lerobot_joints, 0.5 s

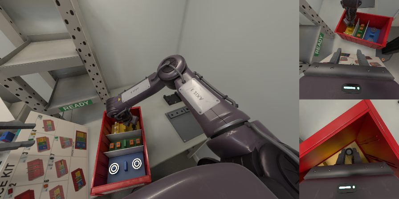R joints 99 5 -127 87 -67 -8 35, 526 -86 41, 29 -27 -92, -68 -73 0, 23. L joints 98 88 -71 119 -77 35 -136, 423 260 335, 22 -60 -77, -97 -7 -23, 50. Torso joints 787. Base. Head -24 45. Camera 130 -31 645, 64 -29 -71, -41 -91 0
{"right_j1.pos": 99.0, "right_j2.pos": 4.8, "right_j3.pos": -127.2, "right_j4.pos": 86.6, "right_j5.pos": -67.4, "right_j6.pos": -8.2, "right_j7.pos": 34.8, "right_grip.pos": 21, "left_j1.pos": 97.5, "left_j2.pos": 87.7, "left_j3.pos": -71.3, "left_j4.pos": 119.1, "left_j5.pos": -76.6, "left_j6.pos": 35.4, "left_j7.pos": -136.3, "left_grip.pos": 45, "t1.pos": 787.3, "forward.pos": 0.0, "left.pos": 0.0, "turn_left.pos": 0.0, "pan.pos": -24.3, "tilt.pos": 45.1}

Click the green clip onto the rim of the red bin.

{"right_j1.pos": 101.0, "right_j2.pos": 5.7, "right_j3.pos": -125.9, "right_j4.pos": 88.2, "right_j5.pos": -69.0, "right_j6.pos": -7.2, "right_j7.pos": 34.9, "right_grip.pos": 35, "left_j1.pos": 97.6, "left_j2.pos": 87.8, "left_j3.pos": -71.3, "left_j4.pos": 119.2, "left_j5.pos": -76.6, "left_j6.pos": 35.4, "left_j7.pos": -136.2, "left_grip.pos": 45, "t1.pos": 787.4, "forward.pos": 0.0, "left.pos": -0.1, "turn_left.pos": 0.0, "pan.pos": -24.2, "tilt.pos": 45.1}
